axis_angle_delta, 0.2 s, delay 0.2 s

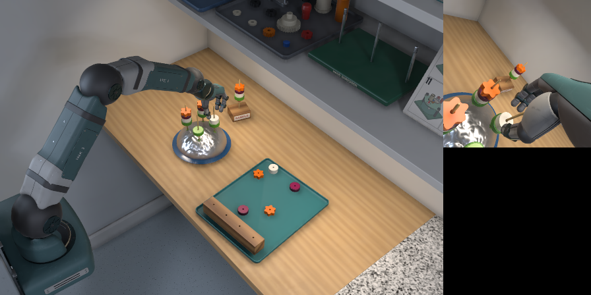R 708 220 158, 2 1 -100, 95 30 2, 35, tips 15 22 124, 21 72 126, 4 71 126. Camera -37 -920 1316, 40 59 -70, 82 -57 -1

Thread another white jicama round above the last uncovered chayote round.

position: 1.5 -3.8 2.0; rotation: -0.89 -0.28 -0.36 2.3; thumb: 0.0 0.0 0.0; index: 0.0 0.0 0.0; middle: 0.0 0.1 0.0
